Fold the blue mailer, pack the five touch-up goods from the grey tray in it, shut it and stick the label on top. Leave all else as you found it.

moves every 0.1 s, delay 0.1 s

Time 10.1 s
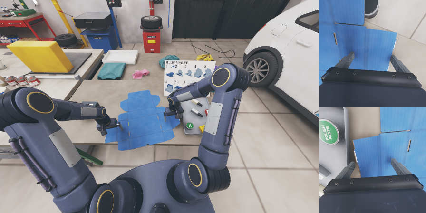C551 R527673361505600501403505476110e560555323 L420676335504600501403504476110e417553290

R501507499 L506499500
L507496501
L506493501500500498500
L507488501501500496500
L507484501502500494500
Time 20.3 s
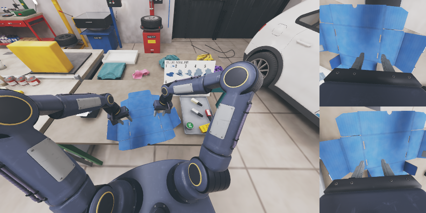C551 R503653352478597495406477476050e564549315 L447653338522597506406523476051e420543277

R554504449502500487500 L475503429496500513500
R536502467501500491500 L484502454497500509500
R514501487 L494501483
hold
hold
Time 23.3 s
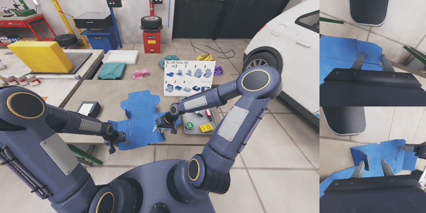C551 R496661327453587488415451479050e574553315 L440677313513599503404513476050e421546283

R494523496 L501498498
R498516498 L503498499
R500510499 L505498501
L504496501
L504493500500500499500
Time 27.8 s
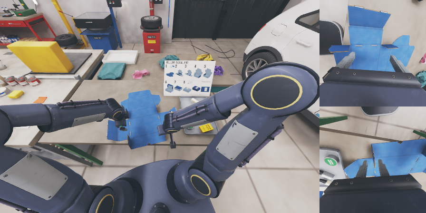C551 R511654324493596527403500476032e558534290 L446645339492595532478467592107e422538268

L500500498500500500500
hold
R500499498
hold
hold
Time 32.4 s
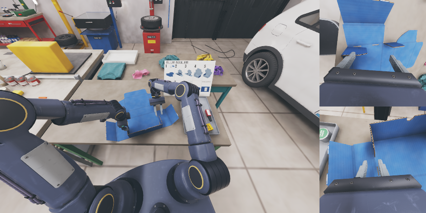C551 R499668369514580442403500476032e534589344 L445654343493595530477469592104e423542277

R490502543513500503468
R495501523508500502500
hold
hold
hold
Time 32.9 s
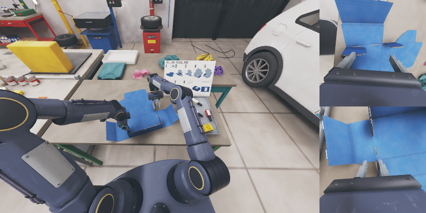C551 R496668383511588455403500476032e528595344 L445654343493595530477469592104e423542277

R500499499
hold
hold
hold
hold
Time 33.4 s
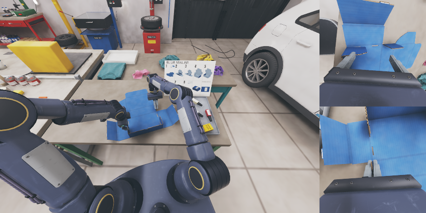C551 R495668382510588454403498475004e528594345 L446654344494595531476469592103e423542278

hold
Re494499499
Re488496497
Re485495495
Re485496495
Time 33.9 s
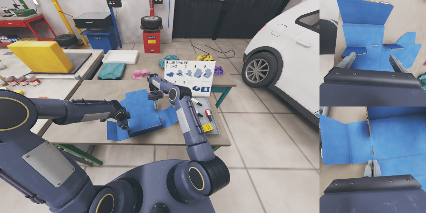C551 R495668382509588453403497475003e526594344 L446654344494595531476469592104e423542278

Re485497495
Re483498495
Re484499495
R506500503505501497500
R506498501512501499500
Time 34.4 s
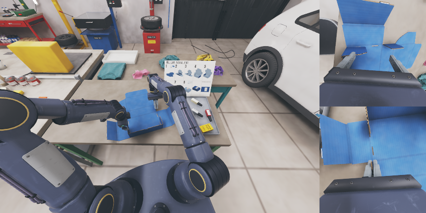C551 R495668382509588453403497475003e520591342 L446654344494595531476469592104e423542278

R507496499519501502500e504445479
R507494496525501504500e508435470
R506492495529502505500
R505492492533502507500
R506493490535502508500
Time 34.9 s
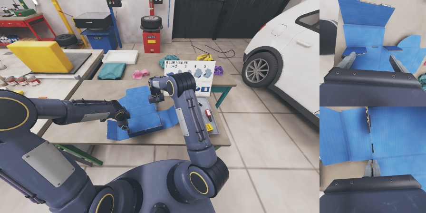C551 R496667379503599486403500474003e522567330 L445654344493595530477469592104e423542278

R505495488537502509500
R504497487537501510500
R502500485535500510500
R501502484534499510500
R501501486530499508500 L498509499499500501500
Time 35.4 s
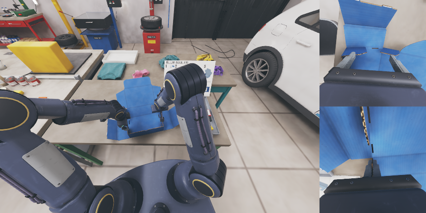C551 R499666374491591541403500477002e518547308 L445654344493595530477469592104e423542278

R500499492519499505500 L497513501491499499500
R499499497 L497516502484499496503
L499516501483499495503
R498498500501500502529 L502512498488500496497
L501513496493500498500
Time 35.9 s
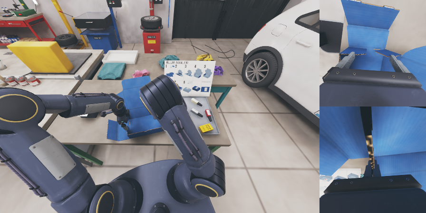C551 R500666370485575564403501476002e502551300 L445656345498599511475489596107e419547285

L501515497
L500515496
hold
hold
R501496496 L500514495494501499494
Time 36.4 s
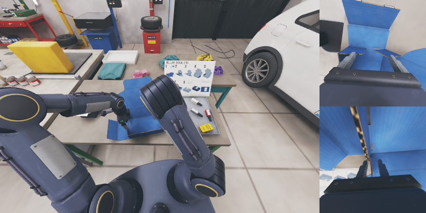C551 R499666370484574565403500476031e502551301 L445656345498599511475489596102e418548285

R504482484 L500515495
R510471475496499500500 L500515494494500499492
R518473477486498502500 L502516493
R525481487478497503500 L502516493493500498495
R527488497477497503500 L503517493492501498500
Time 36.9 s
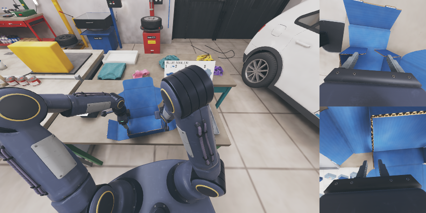C551 R504656362481581555403495475031e516541295 L445657344498600509475490596081e419548286

R524491501480497502500e585500517 L503516495
R523492502479497503468e567507514 L503517495494500498500
R525491501475496504500e552511513 L503518495494500498500
R528491500473495505500 L503518495494500498500
R528490500472495505500 L502518496494501498504
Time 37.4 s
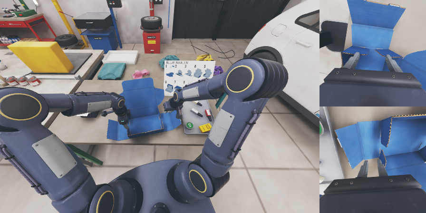C551 R515652362475594524405482474026e556539303 L446657343499600506475494597079e418549287

R522492500476496504500 L501518496495501499504
R511495500487498502500 L499518497496501499504
L499518497496500499504
L498518497496500498504
L498518497496500498503
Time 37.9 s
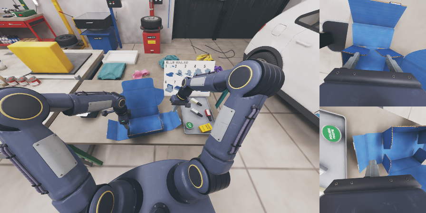C551 R524649361470595493408469477000e562544309 L447657343499600504475495597080e418549287

R499501501 L498518497496500499503
L498518497496500499503
L498519497496500499503
L498518497496501499503
L498518497496500499503
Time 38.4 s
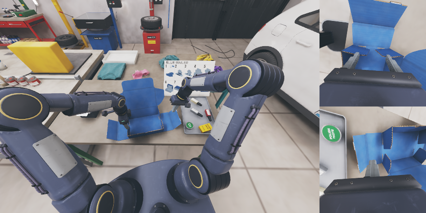C551 R524649361470595493408469477000e562544309 L447657343499600505475495597080e418549287

L498519496496500499503
L498519496496500499503
L497518496495501499503
L497518496495501499503
L497519497496500499503
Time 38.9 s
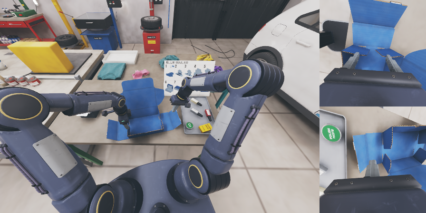C551 R524649361470595493408469477000e562544309 L447657343499600504476496597081e418549287

L498518497496500499503
L498518497496500499503
L497518497496500499503
L497518497496500499503
L497518497496500499503
L497518497496500499503
L497518497496500499503
R499500501 L497518497496500499503
R498501503 L497518497496500499503
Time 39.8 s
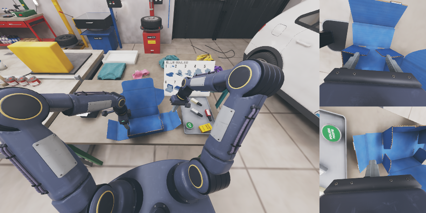C551 R524649361470595493408469477000e562544309 L447657343500600504475496597080e418549287

L497518497496500500503
L497518497496500500503
L497518497496500499503
L497518497496500499503
L497518497496500499503
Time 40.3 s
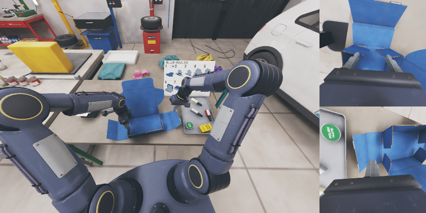C551 R524649362470595493408469477000e562544309 L447657343499600504475496597080e418549287

L497518497496500499503
L497518497496500499503
L497518497496500499503
L497518497496500499503
L497518497496500499503
L497518497496500499503
L497518497496500500503
L497518497496500500503
L497518496496500499503
L497518496496500499503
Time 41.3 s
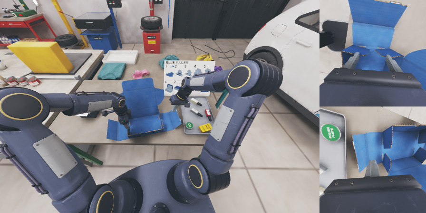C551 R524649362470595493408469477000e562544309 L447657343499600504475495597080e418549287

L497518496496500499503
L497518497496500499503
L497518497496500499503
L497518497496500499503
L497518497496501500488
L497515497497503500500
L497513497497504500477
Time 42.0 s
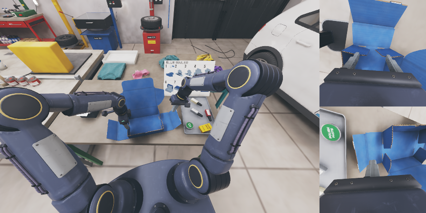C551 R524649362470595493408469477000e562544309 L447657343499600505476495597081e418549287

L498515496496503499500
L499513496494502498480
L500512496493501498500
L500510497493500498500
L500510498
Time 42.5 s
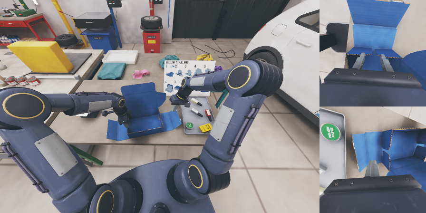C551 R524649362470595493408469477000e562544309 L447659342500600500479501598046e417551289

L499510499
hold
hold
R519502499498502508500
R538506499496503516500
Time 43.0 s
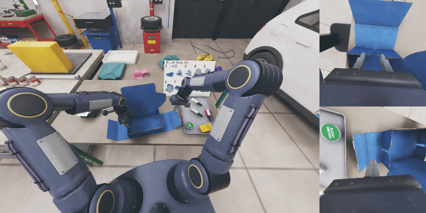C551 R524649362469595492408468477000e562544309 L447659341501600496479504598045e417552290

R546516500495504520500
R534527501496502518500
R518537501497501515500
R502541500498500511500
R485540496498500506500
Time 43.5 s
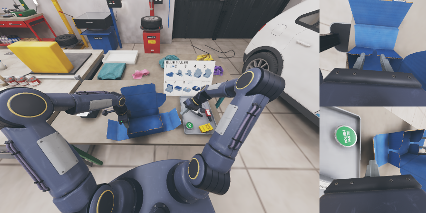C551 R540661362442581488421441483000e577554315 L447659341501600496479504598045e417552290

R475532494500500501514
R475515494501500499508
R481497496501501498528
R485484497501501496500
R486480497501500495539
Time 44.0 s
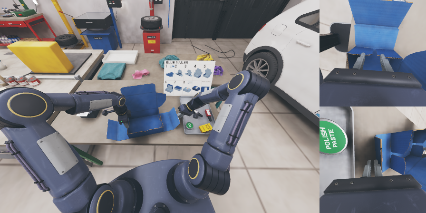C551 R531670360441580488422440484012e577561322 L447659341501600496479504598045e417552290

R486479497501500495500
R485480497501500496540
R482482497501500496537
R477484496500500497500
R471487494
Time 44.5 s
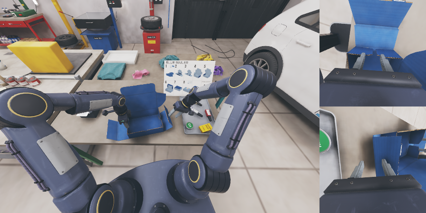C551 R523660358448584489417447483060e570552317 L447659341501600496479504598045e417552290

R466491493
R463495492
R462498492501500500495
R464501493503500501500
R467504494506500500494
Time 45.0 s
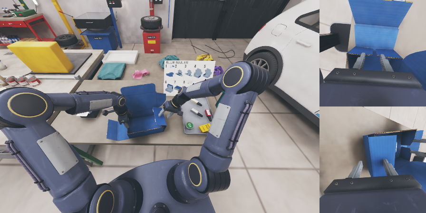C551 R508657355448585489417447483062e564549316 L447659341501600496479504598045e417552290

R478510496512501491504
R490514498518502482500
R495514499520503480500
R498514499520504481500e442486480
R500515499519505482496e429490476
